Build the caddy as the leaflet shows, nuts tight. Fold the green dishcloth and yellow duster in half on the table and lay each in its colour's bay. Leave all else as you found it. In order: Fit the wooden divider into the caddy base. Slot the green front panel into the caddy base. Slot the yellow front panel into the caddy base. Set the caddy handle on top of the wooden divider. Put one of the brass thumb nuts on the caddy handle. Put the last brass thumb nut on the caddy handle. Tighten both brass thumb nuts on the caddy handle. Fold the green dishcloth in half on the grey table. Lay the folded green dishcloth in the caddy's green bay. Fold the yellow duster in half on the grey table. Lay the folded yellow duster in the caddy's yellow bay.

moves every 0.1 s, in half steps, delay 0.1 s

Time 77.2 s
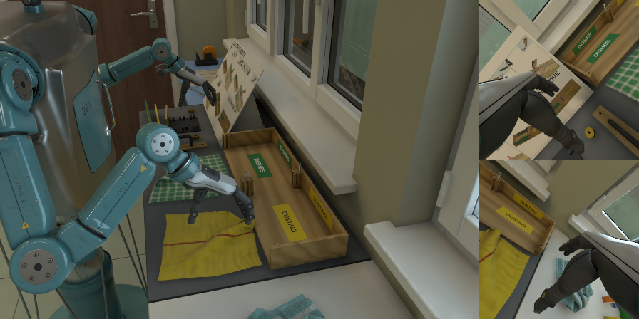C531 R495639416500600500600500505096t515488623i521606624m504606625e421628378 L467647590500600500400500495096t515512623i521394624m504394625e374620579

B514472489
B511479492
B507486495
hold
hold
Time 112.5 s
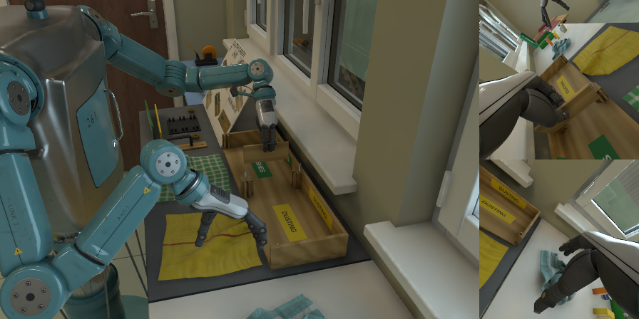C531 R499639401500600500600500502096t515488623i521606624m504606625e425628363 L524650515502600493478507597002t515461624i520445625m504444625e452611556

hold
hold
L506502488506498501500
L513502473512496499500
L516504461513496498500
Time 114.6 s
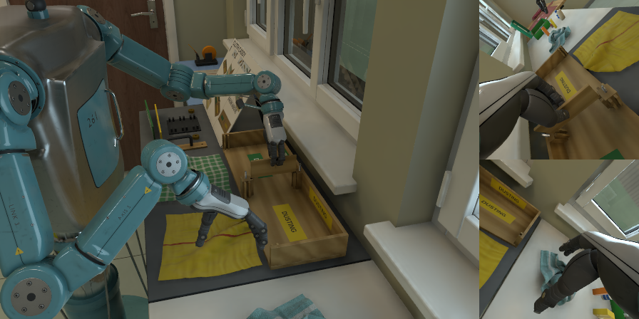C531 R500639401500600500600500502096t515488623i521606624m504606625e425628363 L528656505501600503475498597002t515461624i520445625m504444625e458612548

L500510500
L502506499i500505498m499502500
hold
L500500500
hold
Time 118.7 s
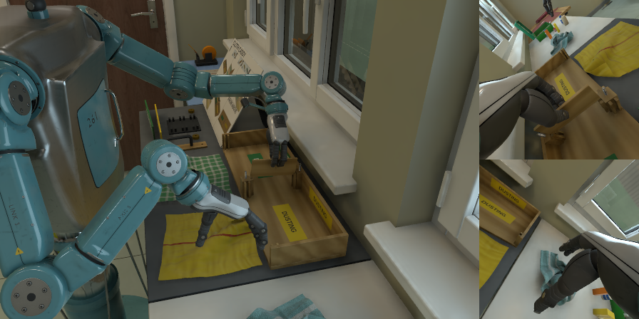C531 R500639401500600500600500502096t515488623i521606624m504606625e425628363 L529657505493600497474501597002t515461624i521445625m504444625e460610545

L500498500
hold
hold
hold
L500502500499500498500t503491497
L497502500499500496500
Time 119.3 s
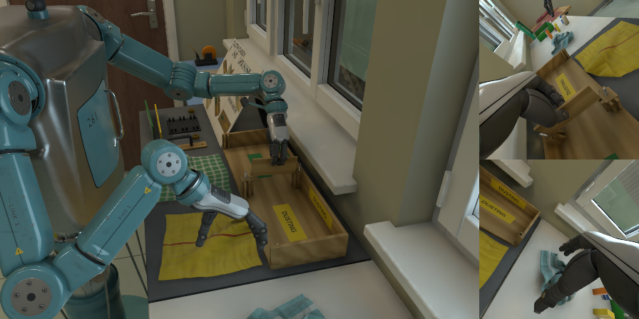C531 R500639401500600500600500502096t515488623i521606624m504606625e425628363 L529656505493600497474501597002t515461624i521445625m504444625e460610545

L496502501500500493500
L496504501501500492500
L496506498501500492500
L496506498501500492500
L497508500503500493500
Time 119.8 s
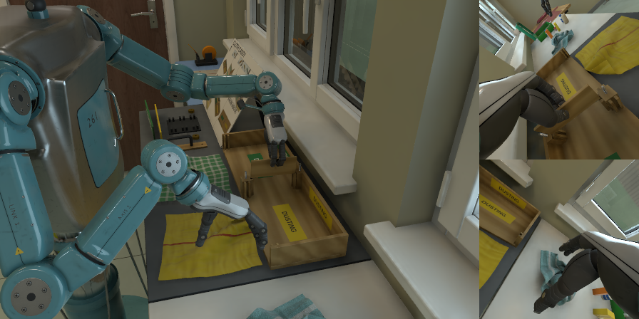C531 R500639401500600500600500502096t515488623i521606624m504606625e425628363 L528657505499600498474502597002t515461624i521445625m504444625e457612547

L497510500
L497510500
L500504500499500498500
hold
L500500500
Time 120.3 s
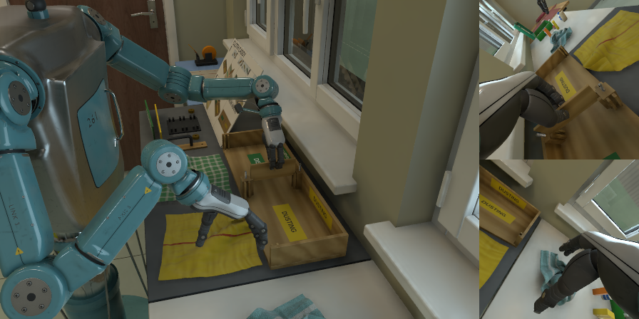C531 R500639401500600500600500502096t515488623i521606624m504606625e425628363 L528659505503600499474502597002t515461624i521445625m504444625e456614548

hold
L500502500t503490497i499506498m500503499
L500510500t504482493i499511496m500505498
L500524500t504479491i499513494m500507497
L500534500i499514494
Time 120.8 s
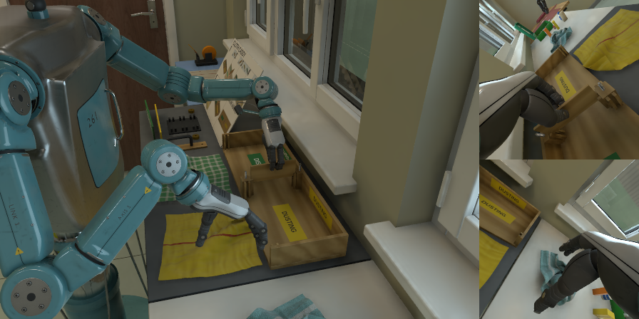C531 R500639401500600500600500502096t515488623i521606624m504606625e425628363 L528662505503600498474502597001t515460624i521445625m504444625e455614547

L500538500
L500534500502500499500
L500528500
L500520500
L500516500
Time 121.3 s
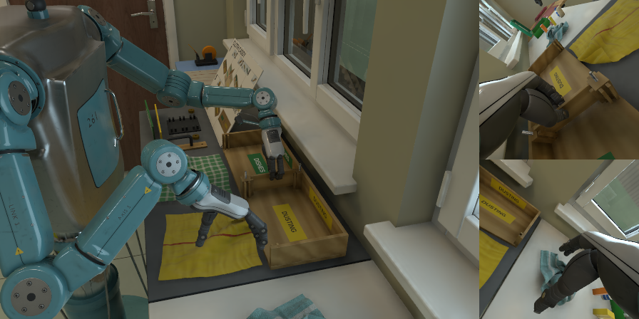C531 R500639401500600500600500502096t515488623i521606624m504606625e425628363 L528670505504600499474502597000t515460623i521445625m504444625e455616545

hold
hold
L494500499
L488500497
L485500496
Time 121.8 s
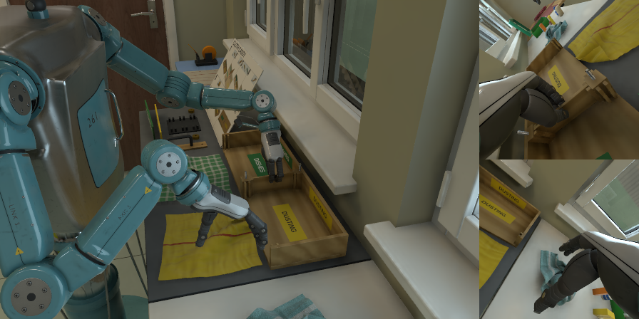C531 R500639401500600500600500502096t515488623i521606624m504606625e425628363 L528671505504600499474502597000t515460623i521445625m504444625e455616545

L482500496t504484494i499511496m501506498
L482500496t503494498i500504498m500502499
Lt501501500i500499500m500500499
Lt501501500m500499500
Lt501502500i500498500m500498500
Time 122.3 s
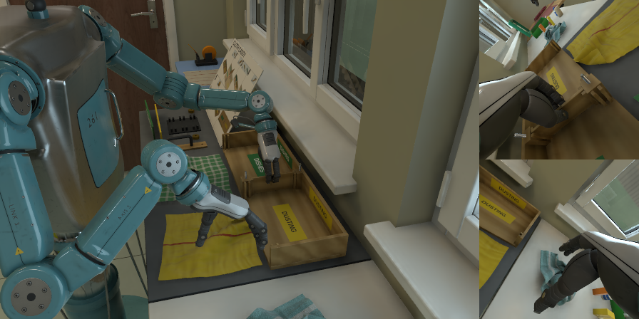C531 R500639401500600500600500502096t515488623i521606624m504606625e425628363 L525671504504600499474502597004t514462624i521444625m504443625e452617546

Lt501502500i500498500m500498500
Lt501504500i500496500m500496500
hold
Lt500504500i500497500
hold
Lm500499500
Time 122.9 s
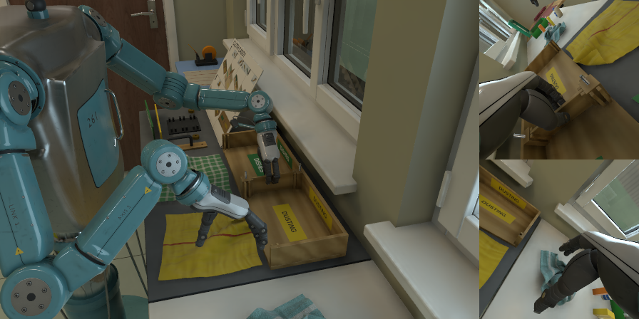C531 R500639401500600500600500502096t515488623i521606624m504606625e425628363 L525671504504600499474502597012t515466624i521439625m504439625e452618546

Li500499500
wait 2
L500484500
L500462500
L500438503
L496422505t501499500i500501500m500502500
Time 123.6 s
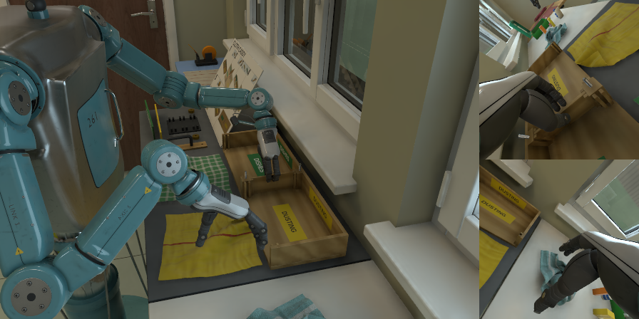C531 R500639401500600500600500502096t515488623i521606624m504606625e425628363 L525667504504600499474502597015t514468624i521438625m504438625e452617548

L479420525497492500500t501500500i499500500m501500500
L458430547493482500500t501496499i500503499m500501499
L438450569490476500500t500498501i500503500m500502500
L430464577489474498500t500499500i500501500m500501500
L428474581489472495500t500496499i500502500m500502500
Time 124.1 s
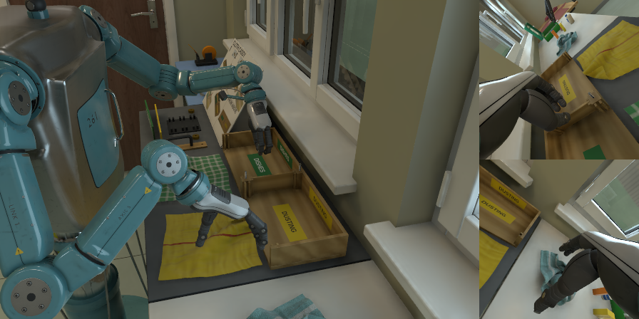C531 R500639401500600500600500502096t515488623i521606624m504606625e425628363 L517649513505600496464506593011t515465623i521440625m504439625e443615561

L428476581489470495500t500501500i500499500m500499500
L428480581489470495500t500498500i500501500m500501500
L428482581490472497500t500502501
L425486581493472497500t500500501e382468538
L425492581496470498500t500496499i500503500m500502500e382476518
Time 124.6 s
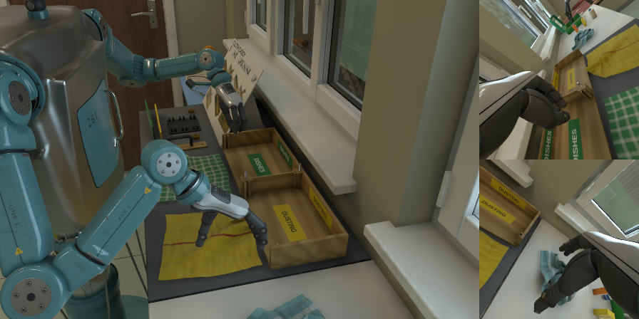C531 R500639401500600500600500502096t515488623i521606624m504606625e425628363 L496642536512598488439517578009t515465624i521441625m504440625e407609580

L425498581497470500500t500499500i500499500m500500501e384488497
L426502582497470500500t500501500
L426508582500470500500i500498501
L425512584501470502500
L425514584501470504500
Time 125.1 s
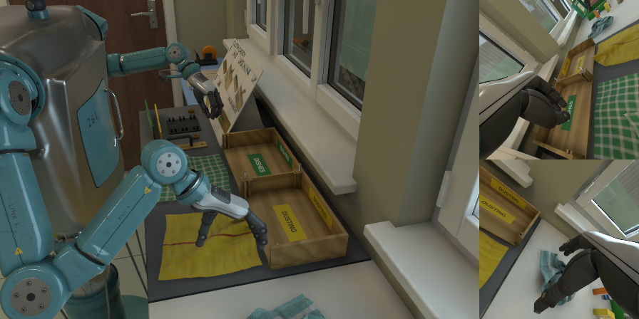C531 R500639401500600500600500502096t515488623i521606624m504606625e425628363 L479641555517598489423520560009t515464624i521441625m504441626e383607577

L425516584501470504500
L426518582501470504500
L425520581501470504500
L427520580501470504500
L427522580502470503500
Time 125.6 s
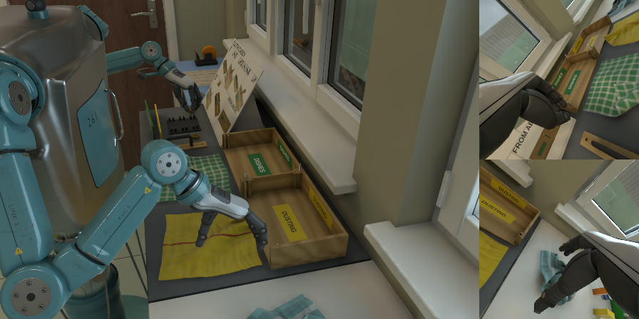C531 R500639401500600500600500502096t515488623i521606624m504606625e425628363 L459644577517598494409518537009t515465624i521440626m504441626e365607566

L429522580502470506500
L429522580502470506500
L429524580502470506500
L428524578501470504500
L428522578499470506500
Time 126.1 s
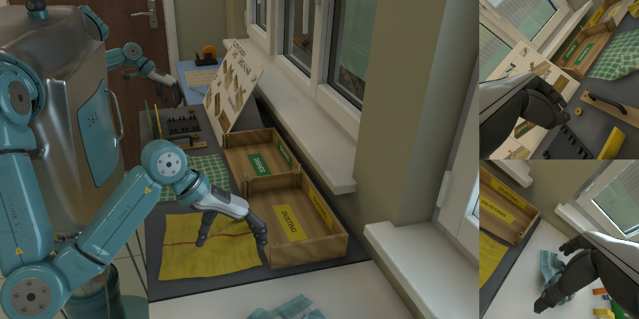C531 R500639401500600500600500502096t515488623i521606624m504606625e425628363 L440650598514599499402514511009t515465624i521441626m504441626e356606558

L429522580500470507500
L431522579500472507500
L431522579499472506500
L433526575501472504500
L440532568501474504500
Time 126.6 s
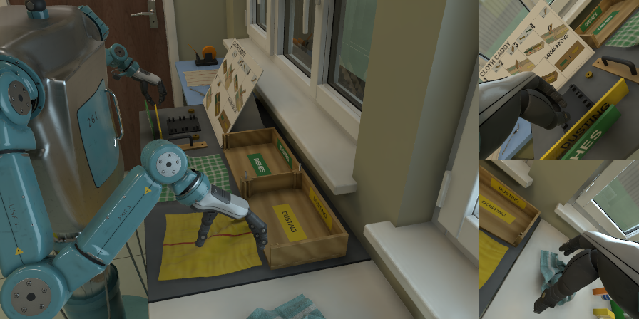C531 R500639401500600500600500502096t515488623i521606624m504606625e425628363 L419657621509600501402509482009t515465624i521441626m504441626e356605558

L458534547501482504500
L477534526500490503500
L491522511
hold
hold
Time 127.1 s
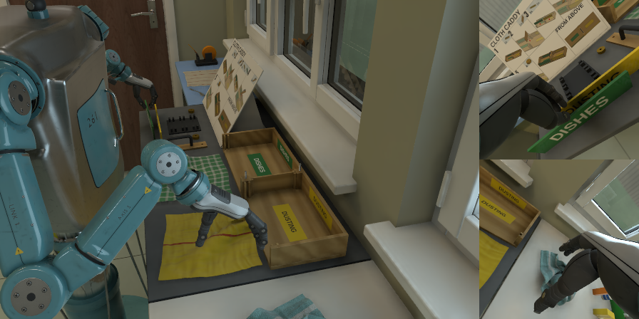C531 R500639401500600500600500502096t515488623i521606624m504606625e425628363 L411664630507600501405507471009t515465624i521441626m504441626e359607560

hold
L500516500
L499530498
L499534498
L500528500
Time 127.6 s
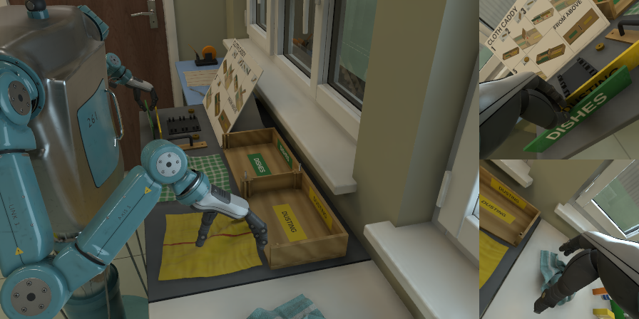C531 R500639401500600500600500502096t515488623i521606624m504606625e425628363 L411668630507600502405507471009t515465624i521441626m504441626e360608560

L498520501
L497512500t500498500i500503499m500503499
L500506500t500497499i500504499m500502499
L503502500t500499501i500502500m500502500
Lt500499500i500501500m500501500
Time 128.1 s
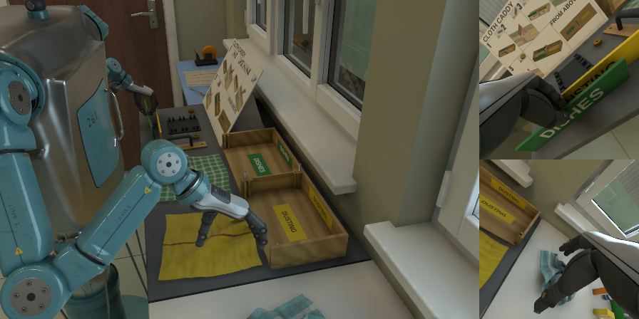C531 R500639401500600500600500502096t515488623i521606624m504606625e425628363 L411672630507600502405507471005t515463624i521443625m504443625e361610560

Lt500495498i500504498m500502499
L502500499t501489496i500507497m500504498
hold
Lt501492498
hold
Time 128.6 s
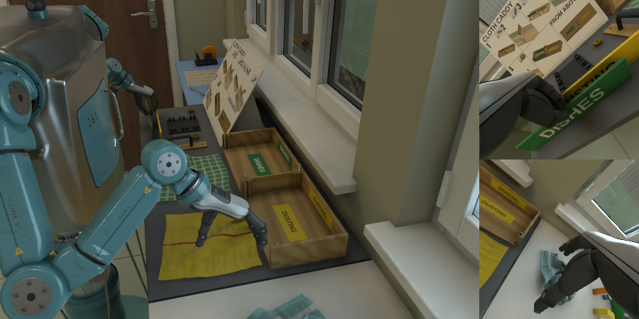C531 R500639401500600500600500502096t515488623i521606624m504606625e425628363 L411672630507600502405507471002t515461623i521445624m504444625e362610560

hold
L500486500
L500470500
L500448500
L498432501
